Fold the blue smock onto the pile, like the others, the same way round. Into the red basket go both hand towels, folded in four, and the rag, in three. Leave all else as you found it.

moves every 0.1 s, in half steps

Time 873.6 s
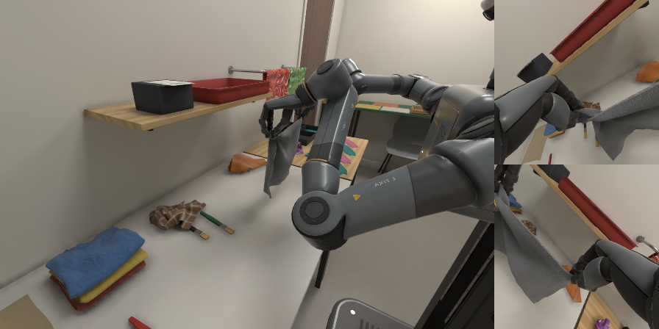C526 R555551467479598505405478521000t514542623i524552625m506547622r487547621e674525487 L519551409476597509589526463000t513464623i524450625m506449625r487453621e535569328

hold
hold
hold
hold
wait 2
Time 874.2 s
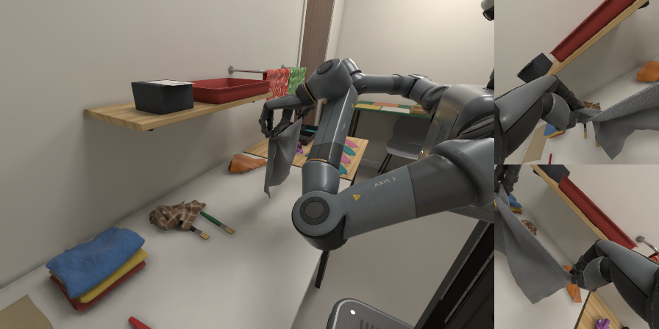C526 R555551467479598505405478521000t514542623i524552625m506547622r487547621e674525487 L519551409476597509589526463000t513464623i524450625m506449625r487453621e535569328

hold
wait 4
R499496497 L500508500504502496500
R497492496502500501500 L498514499510506494500
R494486495504498502500 L498522499513510491500
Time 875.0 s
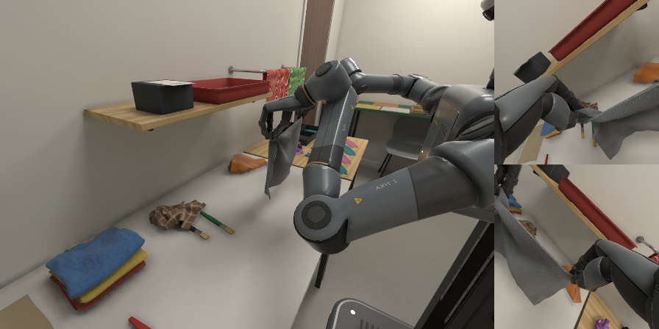C526 R554550467479598505405478520000t514542623i524552625m506547622r487547621e674525487 L519552409479597513589525462000t513464623i524450625m506449625r487453621e537571326

R493482492505498503500 L498528499515514487500
R493482492 L499532502519514485500
R493482492504498502500 L500532504519514485500
R492482494505498503500 L503532508518516486500
